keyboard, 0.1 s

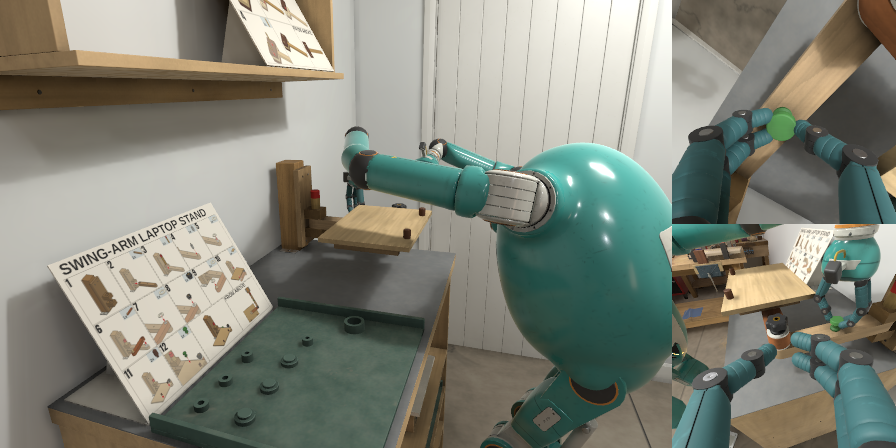R 244 287 1412, -53 35 -77, -82 1 57, 14, tips 0 -16 145, 12 15 146, -12 15 147. L 53 367 1346, -3 100 4, 26 5 -96, 19, tips 0 17 145, 12 -19 146, -12 -18 146. Base. Camera 510, -1 29 96, 100 3 0

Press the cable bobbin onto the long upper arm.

R> x1 L> x15 thumb 0 3 2 index 0 -2 1 middle 0 -2 1
